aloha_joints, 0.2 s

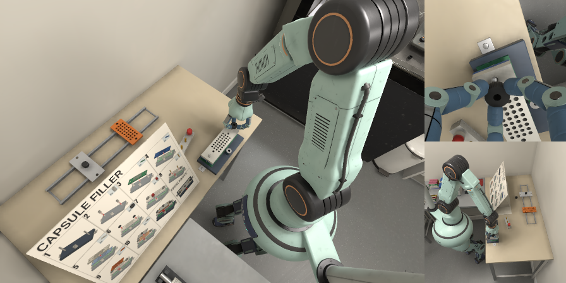R joints 76 18 134 12 27 -168, 74 -341 98, 0 0 -100, 15 99 0, 21, tips 0 -16 146, 17 9 146, -17 10 146. Torso joints 303. Base. Camera 335 93 812, -19 -45 -87, -98 17 13
[1.326, 0.317, 2.330, 0.216, 0.475, -2.935, 0.15, 0.000, -0.016, 0.146, 0.017, 0.009, 0.146, -0.017, 0.010, 0.146, 0.303, 0.000, 0.000, 0.000]

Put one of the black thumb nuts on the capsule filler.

[1.324, 0.326, 2.325, 0.217, 0.472, -2.934, 0.04, 0.000, -0.010, 0.143, 0.006, 0.003, 0.141, -0.007, 0.004, 0.141, 0.303, 0.000, 0.000, 0.000]
